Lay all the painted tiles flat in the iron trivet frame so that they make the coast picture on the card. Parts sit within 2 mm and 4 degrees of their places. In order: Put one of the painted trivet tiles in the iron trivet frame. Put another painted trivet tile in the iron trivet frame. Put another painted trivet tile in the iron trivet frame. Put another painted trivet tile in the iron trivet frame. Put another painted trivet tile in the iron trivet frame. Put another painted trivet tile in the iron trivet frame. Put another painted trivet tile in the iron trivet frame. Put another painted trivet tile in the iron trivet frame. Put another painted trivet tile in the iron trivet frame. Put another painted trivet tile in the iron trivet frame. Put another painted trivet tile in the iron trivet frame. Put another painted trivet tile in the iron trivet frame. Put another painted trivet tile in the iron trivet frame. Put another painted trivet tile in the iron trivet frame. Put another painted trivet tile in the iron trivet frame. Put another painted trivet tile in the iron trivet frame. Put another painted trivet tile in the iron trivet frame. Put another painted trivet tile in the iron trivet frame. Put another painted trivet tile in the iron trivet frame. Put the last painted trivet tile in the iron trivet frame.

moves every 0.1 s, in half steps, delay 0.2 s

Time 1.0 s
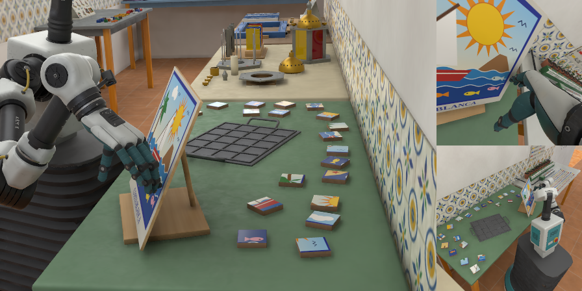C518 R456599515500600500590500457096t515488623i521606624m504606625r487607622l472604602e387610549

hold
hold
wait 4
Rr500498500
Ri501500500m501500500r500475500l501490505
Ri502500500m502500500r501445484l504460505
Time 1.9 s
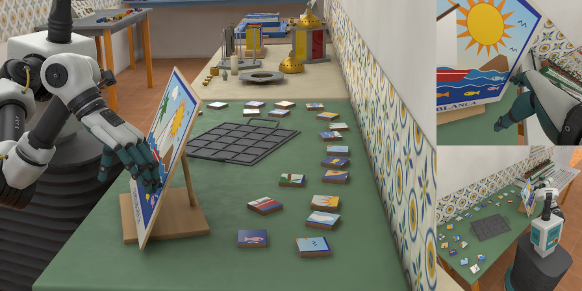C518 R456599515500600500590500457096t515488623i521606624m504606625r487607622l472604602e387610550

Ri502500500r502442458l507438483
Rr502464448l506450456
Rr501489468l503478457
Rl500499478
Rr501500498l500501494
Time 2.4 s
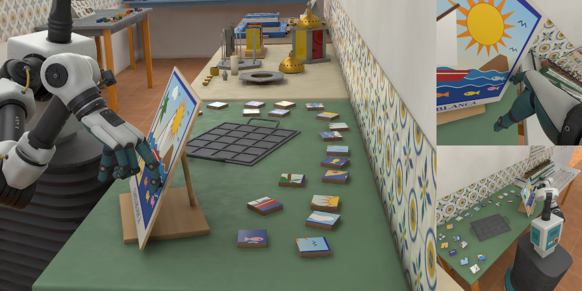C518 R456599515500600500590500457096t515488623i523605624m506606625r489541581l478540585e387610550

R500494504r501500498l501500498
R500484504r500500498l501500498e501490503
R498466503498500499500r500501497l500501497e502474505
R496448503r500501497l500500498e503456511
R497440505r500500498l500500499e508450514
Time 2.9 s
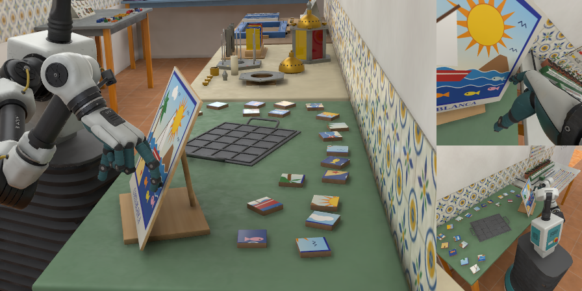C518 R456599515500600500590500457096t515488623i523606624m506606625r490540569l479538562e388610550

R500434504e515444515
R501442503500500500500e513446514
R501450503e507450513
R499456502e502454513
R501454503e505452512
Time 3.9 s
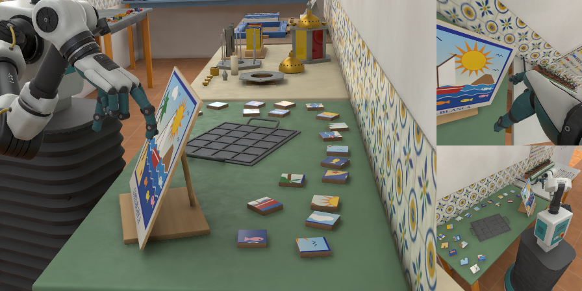C518 R456573515501600500590499457096t515488623i523606624m506606625r490540566l479539560e392585556

R501494503501500503500
hold
R499498502500500500500
hold
hold
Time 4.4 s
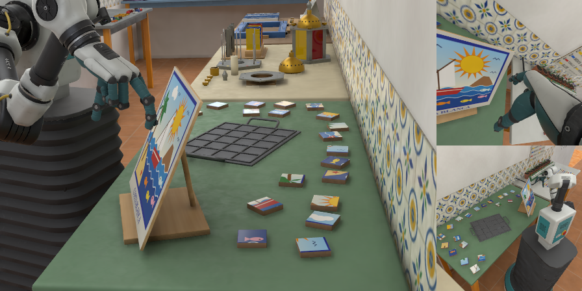C518 R456570515499600500590501457096t515488623i523606624m506606625r490540566l479539560e392579558

R484498512500510500500t500504501i500494501m500495500
R470506520500520500500t500512501i500485501m500488500
R452528528500532500500t500512501i500486501m500488500
R444548531500536500500t500513500i501489500m500488500
R443566532500538500500t500505500i501496500m500495500
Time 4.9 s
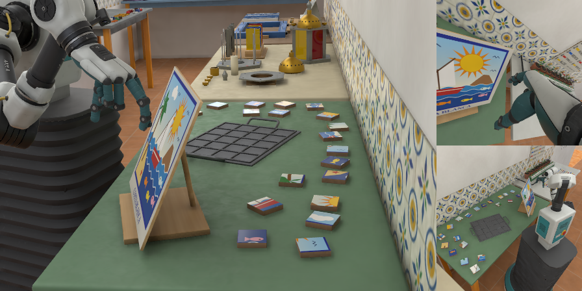C518 R453571517500600500587500451091t515493624i523597626m506600625r490540566l479539560e388581558

R450570529500534500500t500506500i500497500m500495500
R455574528500532500500i500499500m500499500
R459574525500530500500t500508500i500497500m500497500r500500498l500500498
R460574526500528500500t500502500i500499500m501499500r500500499l500500499
R459572525500528500500t500506500i500497500m500495500r500500499l500500499
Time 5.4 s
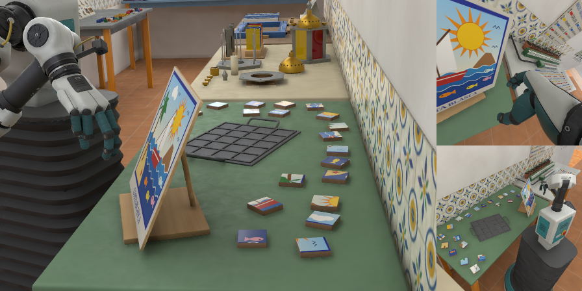C518 R440587523500600500568500427066t515506624i524587626m506589625r490540566l479539560e363589559

R458572527502530501500t500497500i500501500m500499500r500500501l500500501
R455572528502532501500
R449572531500536500500
R443564532499538502500
R450544529499536502500
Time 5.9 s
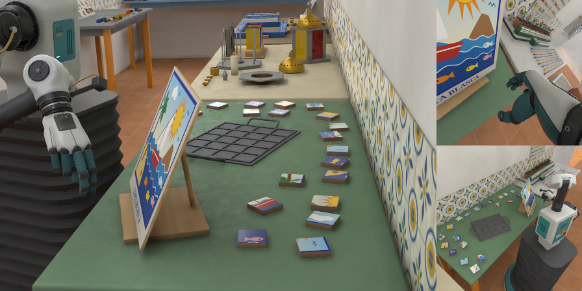C518 R429607529500600500546500411062t515509624i524586626m506586625r490540566l479539559e345593564

R462520523500528500500
R481504514
hold
hold
hold
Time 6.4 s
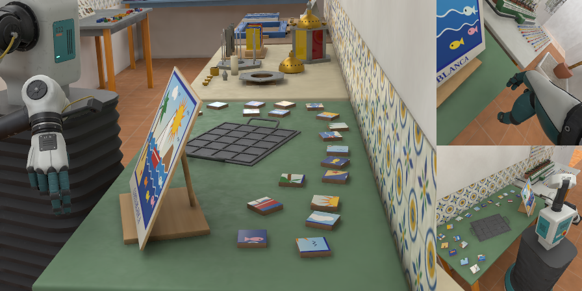C518 R418617535501600499522499403064t515507624i524586626m506587625r490540566l479539559e336596571

hold
hold
R503496504
R504494505
hold
hold
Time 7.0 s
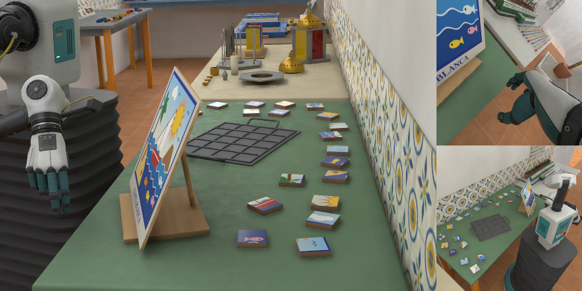C518 R418617535500600500522500403064t515507624i524586626m506587625r490540566l479539559e337596571

hold
R501498503 B499500501
B495499507
B489499516
R500496504500502500500 B481498526
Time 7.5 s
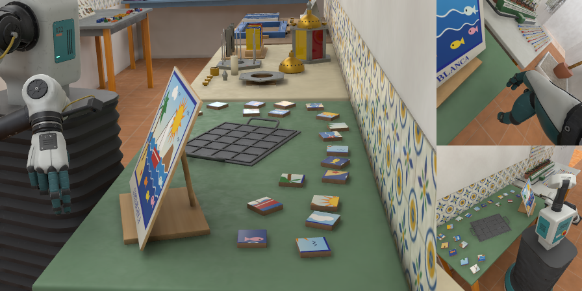C518 R418616535500600500523500403064t515507624i524586626m506587625r490540566l479539559e337597571

B474496536
B467495545
B461494554
B456493561
B452491567
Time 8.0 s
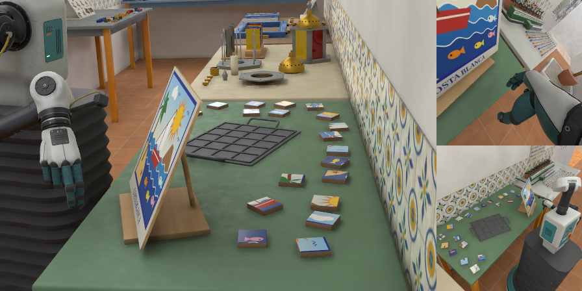C518 R422617545500600500533500406064t515507624i524586626m506587625r490540566l479539559e338598571

B447490574
B443490579
B441489583
B439488586
B439488586
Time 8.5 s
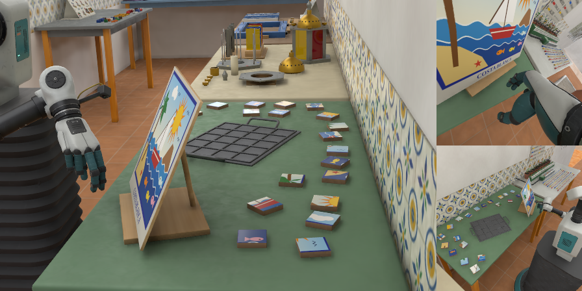C518 R427617566500600500556500417064t515507624i524586626m506587625r490540566l479539559e338598571

B437488588
B439489586
B439489585
B443489580
B446490575
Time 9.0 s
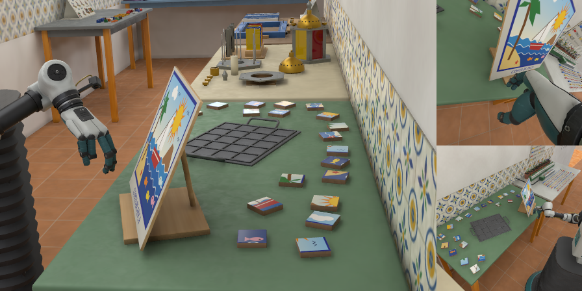C518 R425616592500600500579500438064t515507624i524586626m506587625r490540566l479539559e339598570

B449491571
B453492565
B459493557
B465494549
B472496540
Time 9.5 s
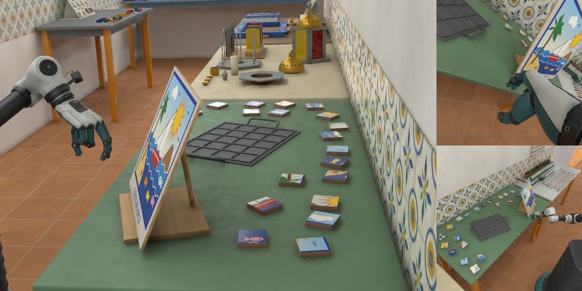C518 R417616612500600500592500460064t515507624i524586626m506587625r490540566l479539559e340598569

B478497531
B485498521
B492499512
hold
hold
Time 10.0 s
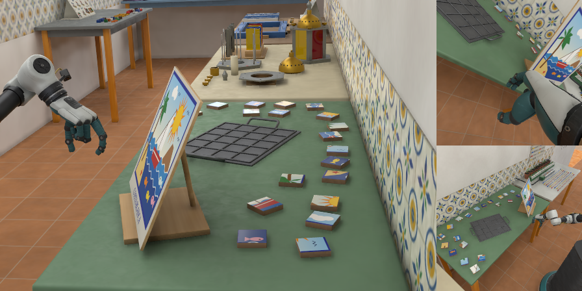C518 R412616620500600500596500471064t515507624i524586626m506587625r490540566l479539559e341598569

hold
hold
hold
R512496500500506500500
R530496500500514500500
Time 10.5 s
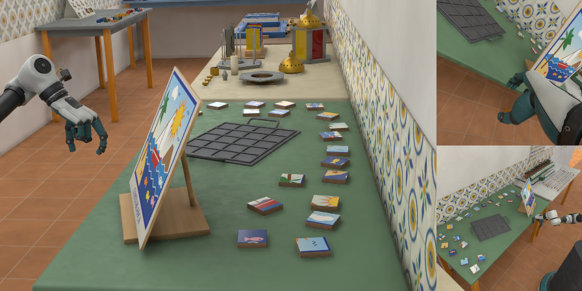C518 R412616621500600500596500471064t515507624i524586626m506587625r490540566l479539559e341598569

R554498500500522500500
R570498500500528500500
R576498500500532500500
R572498498498532498500
R554496498498524498500
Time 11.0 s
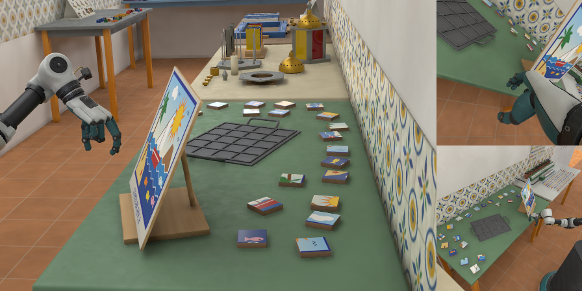C518 R424616620500600501590501456064t515507624i524586626m506587625r490540566l479539559e345606584

R536496498498516498500
R516496498
hold
hold
hold
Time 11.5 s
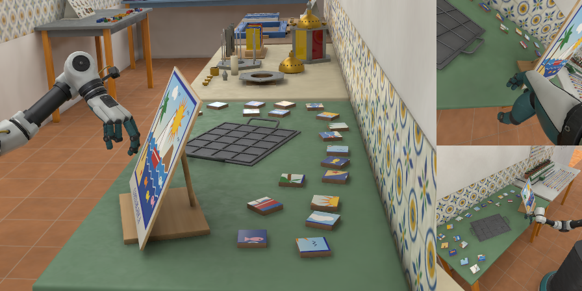C518 R435617620500600500582500443064t515507624i524586626m506587625r490540566l479539559e353607599

hold
hold
hold
R496496500
R496496498500502500500
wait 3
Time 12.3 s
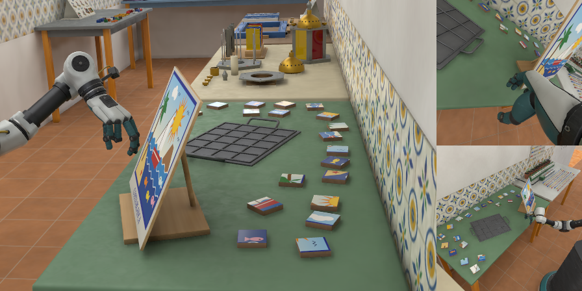C518 R434617620500600500582500442064t515507624i524586626m506587625r490540566l479539559e352607599

B501499500
B506497500
B513495501
R502498502 B520492501
B527489501
B533486501
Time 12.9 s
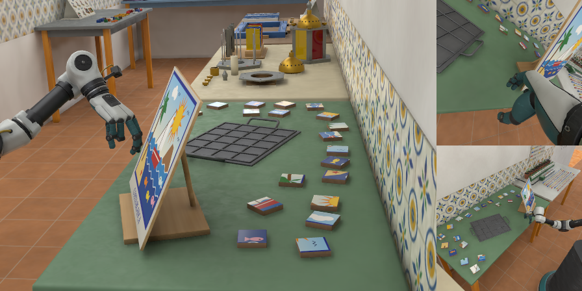C518 R437616620501600500582500442064t515507624i524586626m506587625r490540566l479539559e355607599

B539484501
B543482501
B547480502
B549479502
B552477502
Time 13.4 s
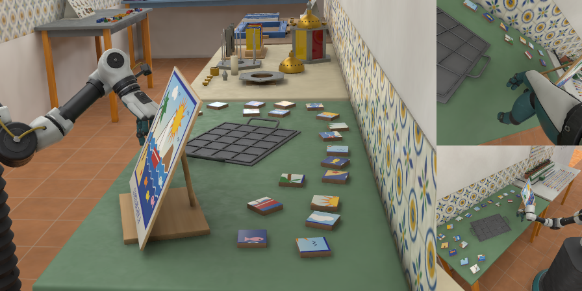C518 R458616625500600500582500442064t515507624i524586626m506587625r490540566l479539559e374607604

B554477502
B554477502
B553478502
B552478502
B550479502
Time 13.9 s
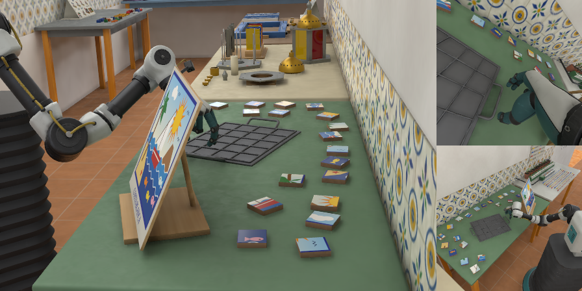C518 R487617633500600500582500443064t515507624i524586626m506587625r490540566l479539559e402607611

B546481501
B541483501
B537484501
B530487501
B524490501
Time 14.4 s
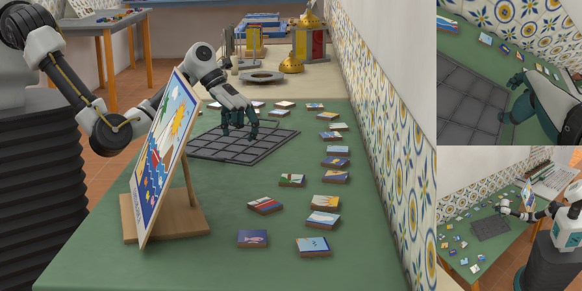C518 R512617640500600500582500443064t515507624i524586626m506587625r490540566l479539559e428607617

B518493501
B511495500
hold
hold
hold
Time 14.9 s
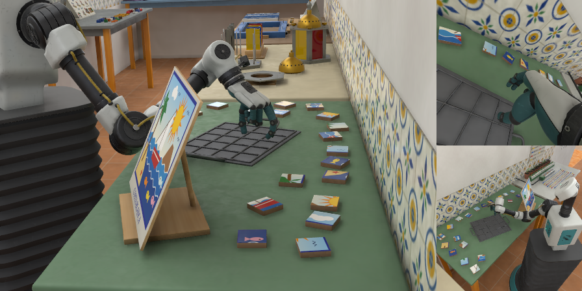C518 R522617642500600500583500444064t515507624i524586626m506587625r490540566l479539559e441607620

hold
hold
hold
hold
hold
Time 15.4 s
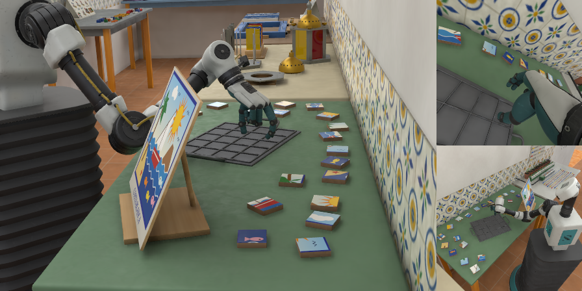C518 R522616642500600500583500444064t515507624i524586626m506587625r490540566l479539559e441607620

R512496486500512500500
R530496470500526500500
R549496451500542500500
R557496437500552500500
R553496427500558500500
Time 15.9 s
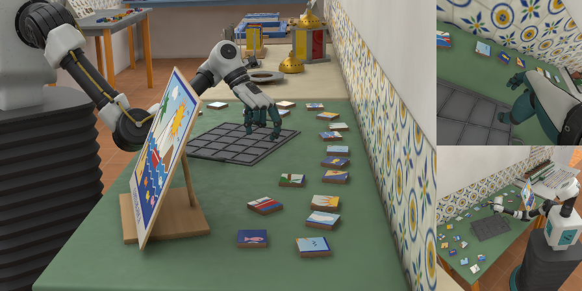C518 R526616638500600500576500434064t515507624i524586626m506587625r490540566l479539559e443606621

R545496423498558498500
R535494420498558498500
R527494416498560498500
R515494414498560500500
R507496412498558500500
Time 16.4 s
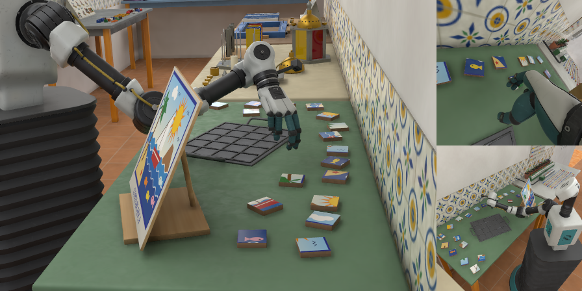C518 R539617619500600500535500406064t515507624i524586626m506587625r490540566l479539559e455596625

R497496408500558500500
R489496408500556498500
R485498426498546498500
R487498450498532500500
R490498476
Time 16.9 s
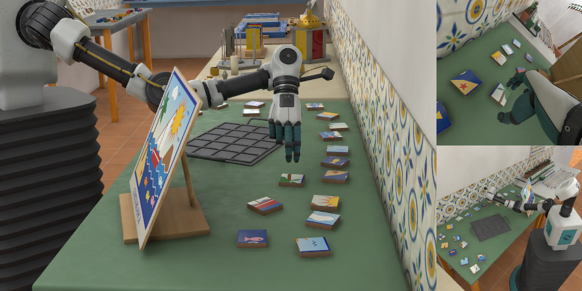C518 R541617597500600500485500401064t515507624i524586626m506587625r490540566l479539559e464584624

R494494492500504500500
hold
hold
hold
R496520500
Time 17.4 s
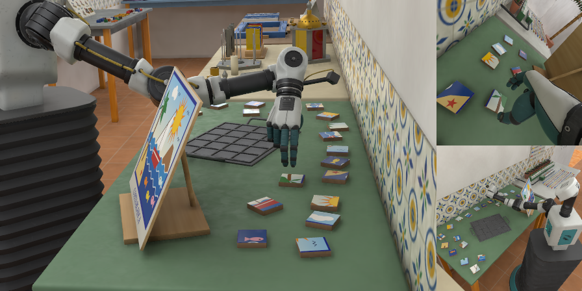C518 R540617592499600500475500403064t515507624i524586626m506587625r490540566l479539559e466580623

R496540498500500498500
R494550500
R496544500
R496534500
R496524500t500505500i500495500m500495500
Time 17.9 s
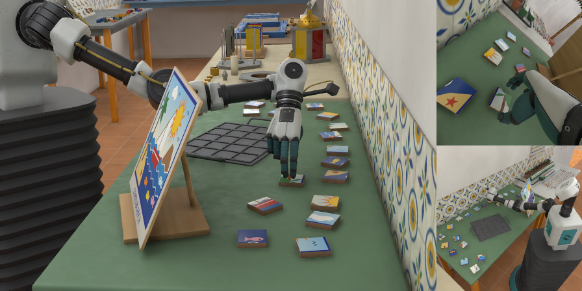C518 R540625592500600500475500403064t515507624i524586626m506587625r490540566l479539559e465582624

R496510500i500490500
R496502502t500505500i500496500m500495500
Rt500504500m500495500
Rt500501500i500499500m500499500
Rt500505500i499495500m500498500r500500499l500500499
